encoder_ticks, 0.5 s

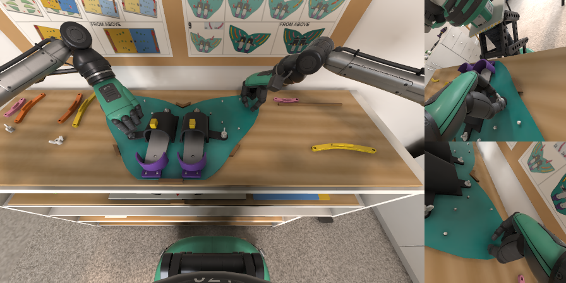R joints 91 54 -83 104 79 -53 6, 564 -126 30, 0 0 -100, 72 70 0, 2, tips 16 35 123, 16 60 124, 7 44 73, -10 41 65, -21 39 58. L joints 77 54 -61 92 113 -107 -100, 449 233 39, 1 -1 -100, 78 62 0, 2, tips 23 -35 125, 16 -59 125, 7 -45 62, -10 -43 56, -22 -42 51. Torso joints 175. Base. Head 0 43. Camera 173 0 386, 57 0 -82, 0 -100 0
3085,2663,1104,3229,2952,1450,2121,2,16,35,123,16,60,124,7,44,73,-10,41,65,-21,39,58,2923,2667,1352,3100,3330,833,908,2,23,-35,125,16,-59,125,7,-45,62,-10,-43,56,-22,-42,51,175,0,0,2048,2048,2536

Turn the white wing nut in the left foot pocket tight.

3080,2664,1100,3230,2946,1452,2122,7,15,31,125,15,63,125,6,44,73,-10,41,64,-21,39,58,2962,2652,1303,3091,3329,793,840,0,17,-54,118,18,-43,119,7,-45,62,-11,-44,55,-22,-41,51,174,0,0,2048,2048,2534
